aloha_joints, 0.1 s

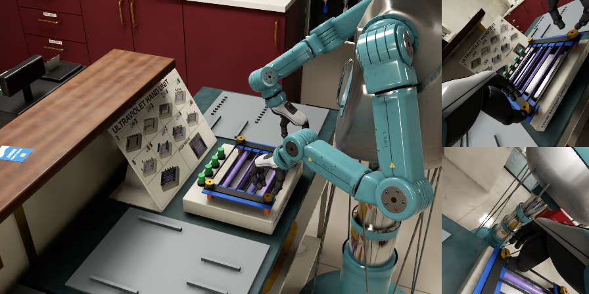R joints 50 13 -81 79 85 -93 -109, 285 -46 146, 0 0 -100, -99 13 0, 31, tips 15 24 124, 24 69 125, 6 69 125. L joints -25 26 -13 128 12 -58 8, 283 203 147, 0 0 -100, -94 33 0, 31, tips 15 -24 124, 23 -69 125, 7 -70 125. Torso joints 464. Base. Camera -67 1319 1070, 33 -76 -56, -92 -39 -2
[-0.431, 0.456, -0.234, 2.236, 0.201, -1.008, 0.137, 0.32, 0.015, -0.024, 0.124, 0.023, -0.069, 0.125, 0.007, -0.070, 0.125, 0.864, 0.232, -1.408, 1.373, 1.479, -1.614, -1.907, 0.32, 0.015, 0.024, 0.124, 0.024, 0.069, 0.125, 0.006, 0.069, 0.125, 0.464, 0.000, 0.000, 0.000]

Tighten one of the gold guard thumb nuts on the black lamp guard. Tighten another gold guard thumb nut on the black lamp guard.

[-0.432, 0.458, -0.232, 2.236, 0.206, -1.007, 0.137, 0.32, 0.016, -0.025, 0.124, 0.023, -0.069, 0.125, 0.007, -0.070, 0.125, 0.864, 0.233, -1.408, 1.374, 1.479, -1.615, -1.907, 0.32, 0.015, 0.024, 0.124, 0.024, 0.069, 0.125, 0.006, 0.070, 0.125, 0.464, 0.000, 0.000, 0.000]
